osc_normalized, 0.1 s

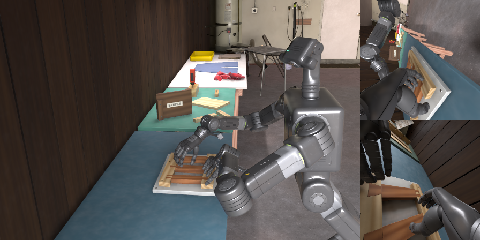R 509 -167 71, 25 7 -96, 64 73 22, 53, tips 17 12 125, 21 80 125, 4 80 125, -12 81 122, -28 83 110. L 393 -37 63, 57 -5 -82, 10 99 2, 54, tips 15 -14 124, 29 -86 127, 4 -80 125, -13 -81 121, -27 -82 110. Base. Camera 275 1370 842, 15 -93 -34, -99 -15 -4

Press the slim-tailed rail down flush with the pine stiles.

[-0.001, 0.001, 0.003, 0.000, 0.000, 0.000, -0.10, 0.000, 0.000, 0.000, 0.000, 0.000, 0.000, 0.000, 0.000, 0.000, 0.000, 0.000, 0.000, 0.000, 0.000, 0.000, 0.000, 0.000, 0.003, 0.000, 0.000, 0.000, -0.13, 0.000, 0.000, 0.000, -0.018, 0.016, -0.003, 0.000, 0.000, 0.000, 0.000, 0.000, 0.000, 0.000, 0.000, 0.000, 0.000, 0.000, 0.000]
